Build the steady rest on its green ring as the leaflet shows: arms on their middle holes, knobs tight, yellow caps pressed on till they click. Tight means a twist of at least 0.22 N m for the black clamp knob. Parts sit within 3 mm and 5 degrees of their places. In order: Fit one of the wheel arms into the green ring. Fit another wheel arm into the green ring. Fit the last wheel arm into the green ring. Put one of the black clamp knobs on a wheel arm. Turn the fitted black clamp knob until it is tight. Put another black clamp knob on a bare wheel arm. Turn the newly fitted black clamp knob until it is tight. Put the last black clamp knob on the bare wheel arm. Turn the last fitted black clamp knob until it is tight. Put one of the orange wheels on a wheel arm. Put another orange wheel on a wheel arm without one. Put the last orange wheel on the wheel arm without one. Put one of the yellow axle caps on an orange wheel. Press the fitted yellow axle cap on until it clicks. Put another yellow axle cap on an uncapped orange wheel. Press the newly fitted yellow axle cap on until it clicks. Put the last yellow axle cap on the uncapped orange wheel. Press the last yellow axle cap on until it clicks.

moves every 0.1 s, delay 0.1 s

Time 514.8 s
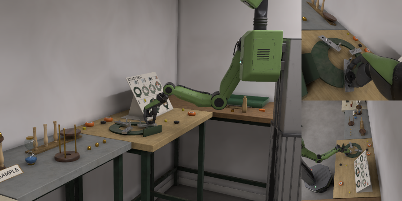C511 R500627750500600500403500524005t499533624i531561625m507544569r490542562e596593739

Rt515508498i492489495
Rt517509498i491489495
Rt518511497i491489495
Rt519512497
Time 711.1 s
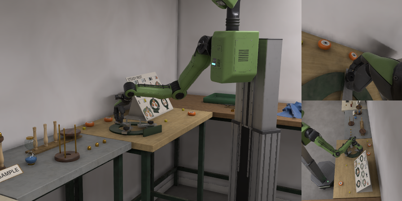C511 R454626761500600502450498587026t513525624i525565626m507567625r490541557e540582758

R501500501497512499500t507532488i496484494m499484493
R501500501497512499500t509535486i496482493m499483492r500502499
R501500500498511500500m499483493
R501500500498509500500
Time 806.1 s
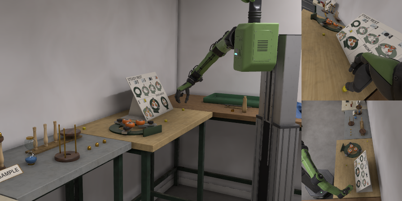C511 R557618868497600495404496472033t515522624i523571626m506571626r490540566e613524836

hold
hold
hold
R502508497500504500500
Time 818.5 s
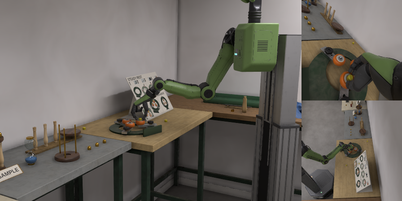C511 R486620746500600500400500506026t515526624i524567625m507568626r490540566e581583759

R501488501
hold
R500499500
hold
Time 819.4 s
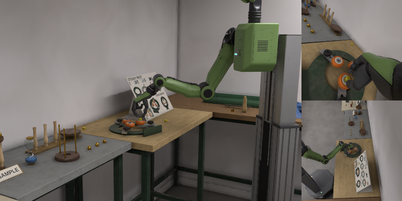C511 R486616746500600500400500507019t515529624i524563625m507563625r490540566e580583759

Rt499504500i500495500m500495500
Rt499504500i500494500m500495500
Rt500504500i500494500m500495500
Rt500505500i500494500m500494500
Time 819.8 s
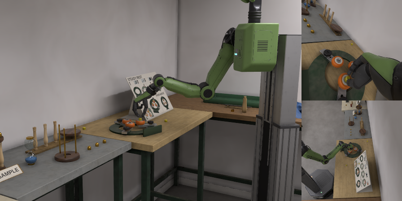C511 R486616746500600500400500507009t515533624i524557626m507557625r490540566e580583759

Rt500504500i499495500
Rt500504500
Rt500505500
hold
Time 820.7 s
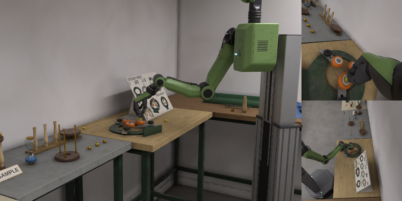C511 R486616746500600500400500507000t515541624i524550625m506550625r490540566e580583759

R499501500t500503499r500500497
R497502500
R496503500r500501498
R497504500
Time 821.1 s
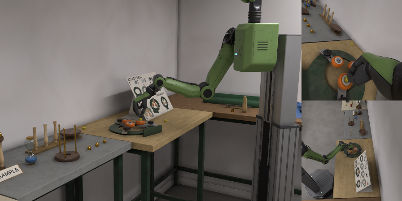C511 R485616746500600500400500507000t515541624i524550625m506550625r490540562e580583759

R499505500
R501506500t501506498i499497499m500497498
R501508500t501511496i498495498m499495497r500500499
R500509501t502512496i498492498r500501498
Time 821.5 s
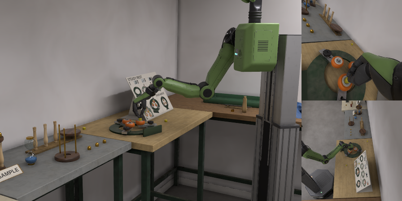C511 R485617746500600500400500507000t515541624i524550625m506550625r490541561e580583759

R500510501t502513495i498494498m499494497r500501497
hold
Rr500501498
Rr500501498
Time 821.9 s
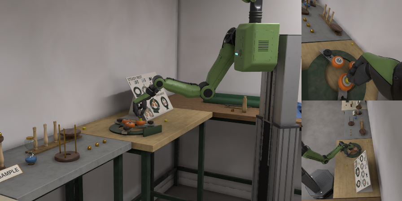C511 R485617746500600500400500507000t514542624i523548625m506549624r490542558e580583759

hold
R500502503t502510496i499497498m500498498
R503491507500502500500t501499499i501508501m501507500r500498504
R513485516500506500500t500485501i501517501m501518501r500497507
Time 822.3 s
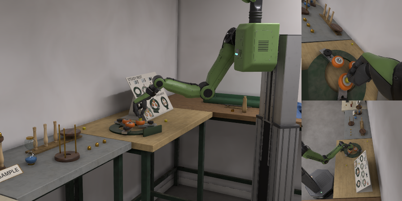C511 R485617746500600500400500507000t515542623i523549625m506549624r490543556e580583759

R529488529500511500500t500480501i501519500r500499506
R540496538500514500500i500514500m500515501r500499506
R542501540500516500500i499508499m500508500
R541505540500517500500i499504500r500499503
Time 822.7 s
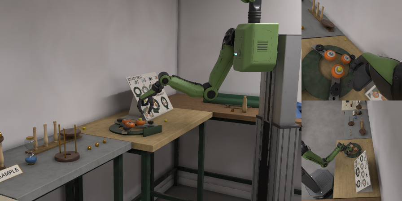C511 R496613757500600500402500522026t515526624i524567625m507566625r490541563e589585769

R540506540500518499500
R540505540500519499500
R541505540500520499500
R537504536500519500500
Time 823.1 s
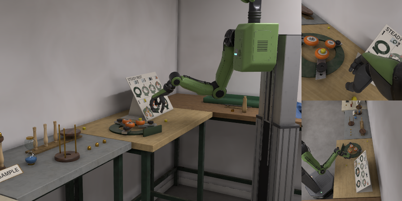C511 R513615774500600499412500547033t515522624i523571625m507571625r490540566e604584786

R529503529500516500500
R518502519501511499500
R507501508
hold
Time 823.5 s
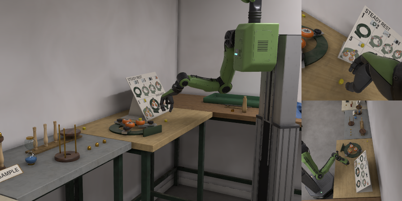C511 R526617787499600500425500566033t515522624i523571625m507571625r490540566e614579799

hold
R497508497500496500500
R494518495500491500500
R494528494500488500500
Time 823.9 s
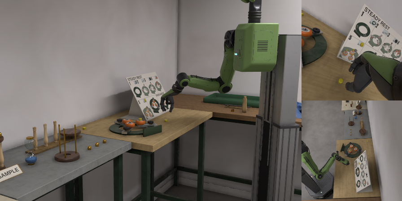C511 R526618787500600500424500565033t515522624i523571625m507571625r490540566e614579799

R496532495500488500500
R499526497500491500500
R500516499500494501500
R500508500
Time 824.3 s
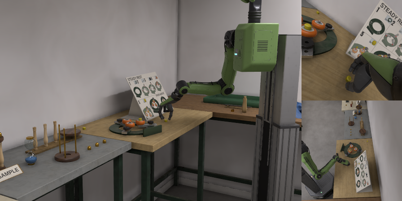C511 R524630785501600500415501552033t515522624i523571625m507571625r490540566e616581795

hold
hold
hold
Rt500504500i500496500m500495500
hold
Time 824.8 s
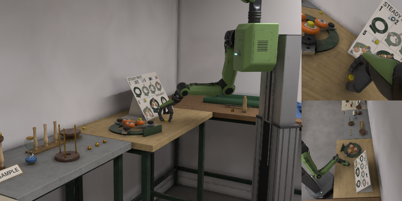C511 R524632785500600500413500550033t515522624i523571625m507571625r490540566e617582795

R500499500t500504500i500495500
Rt500503500i500495500m500495500
Rt500503500i500496500m500495500
Rt500503500i500495500m500495500
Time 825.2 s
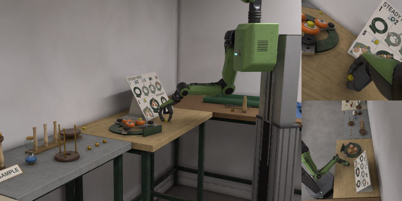C511 R524632785500600500413500550024t515527624i523566625m507566625r490540566e617582795

Rt500503500i500495500m500495500
Rt500503500i500495500m500495500
Rt500503500i500495500m500495500
Rt500504500i500495500m500497500
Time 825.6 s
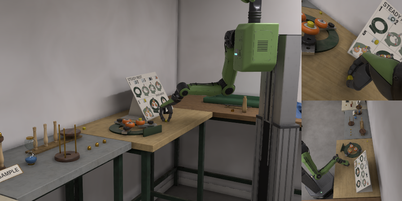C511 R524632785500600500413500550015t515530624i524560625m507559625r490540566e617582795

Rt500499500i500495500m500501500
Rt500502499i500499499m500498499
Rt500508498i499497499m499495498r500500499
Rt501512497i499497498m499494498r500500497
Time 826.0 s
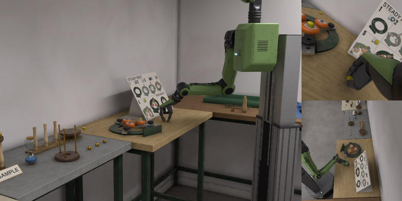C511 R524632785500600500413500550013t515529624i524556626m507558626r490540566e617582795

Rt501510498i499497499m500496498
Rt501510497i499496498m500495498r500500497
R500501500r500500497
hold
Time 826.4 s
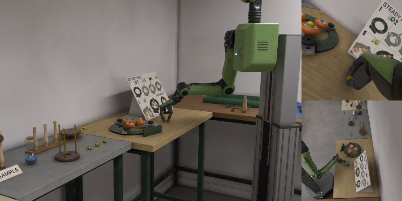C511 R524632785500600500413500550010t515531624i524557625m506557625r490540563e617582795

Rr500500497
hold
Rt500509498r500501497
hold
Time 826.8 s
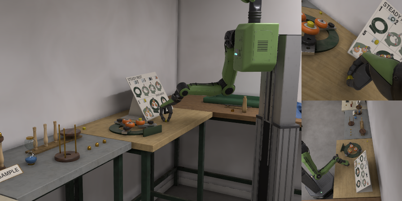C511 R524632785500600500413500550010t515532624i523556625m506557625r490540559e617582795

R500492500500502500500
R500478500500506500500r500501498
R492467496500507500500
R480463490500505500500
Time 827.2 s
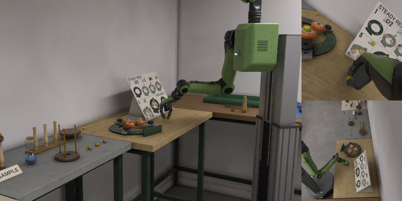C511 R524626785500600500416500555010t515532624i523556625m506557625r490541557e616581796

R467470483500499499500t501511497i499495499m500494497r500502499
R456483477500491499500
R450492474500487500500
R449495473500486500500t501512496i499495498
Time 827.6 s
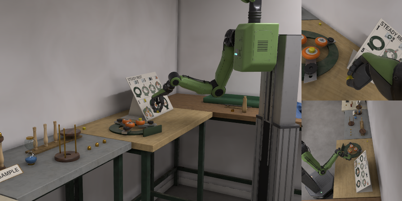C511 R508615777501600500413501550010t515532624i523556625m507557625r490543555e602583788

R449495473500486500500t501513496i499494498m499493497
R449494474500487501500
R449494474500488501500
R449495474500489501500
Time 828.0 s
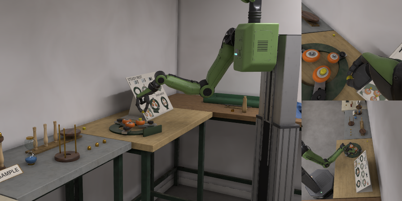C511 R486613765501600500405501531009t515532624i524556625m506557625r490544555e582582773

R454496476500490501500
R464496481500492501500
R477497487500495501500
hold
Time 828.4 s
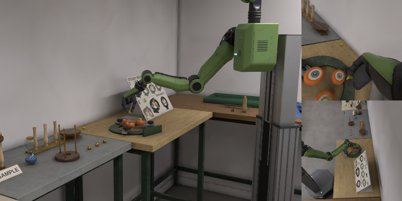C511 R468611756501600500402501518009t515532624i524556625m506557625r490544555e566573762

R499500499t500511497i499495498m500494497
Rt500508498i499496498m500495498
hold
hold
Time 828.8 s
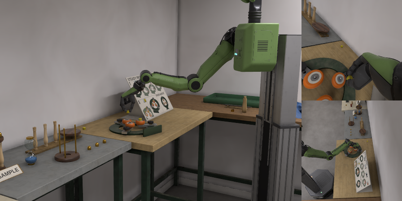C511 R467611755500600500402500517010t515531624i524556625m506557625r490544555e564572761

hold
R500501501
hold
R500500500
hold
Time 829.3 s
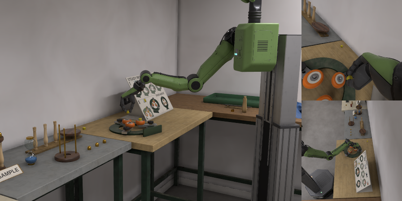C511 R467611755500600500402500517010t515531624i524556625m506557625r490544555e564572761

hold
R499503496500499500500
R498506492500497500500
R497510489500496500500
R497511488500496500500
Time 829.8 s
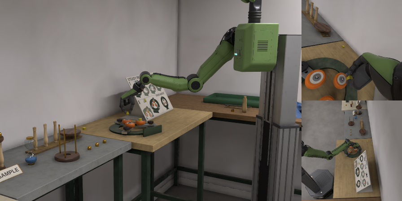C511 R466613753500600500401500515010t515531624i524556625m506557625r490544555e563571760

R498510492500497500500
R499507496
R500504499
hold
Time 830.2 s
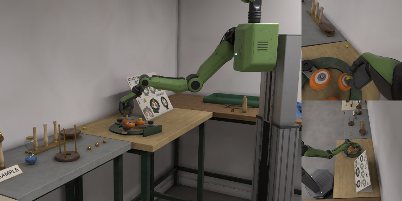C511 R465617750500600500401500511010t515531624i524556625m506557625r490544555e563571758

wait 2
R500501500
R500504500
R500505500
R499505499
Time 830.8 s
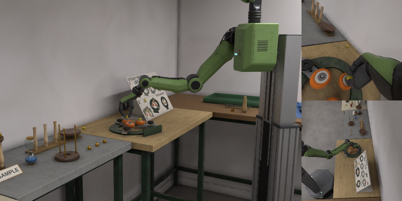C511 R466618750500600500401500511010t515531624i524556625m506557625r490544555e563571758

R499505499
R500505500
hold
Rt500511497
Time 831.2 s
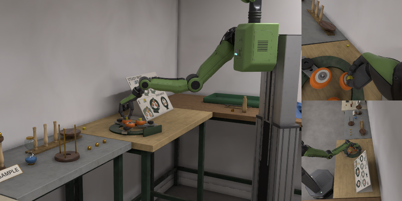C511 R465620750500600500401500511010t515531624i524556625m506557625r490544555e563571757

R500503500t500513496m500494497
Rt500514496i499495499m500493497
R500500500500500500500
Ri499495498
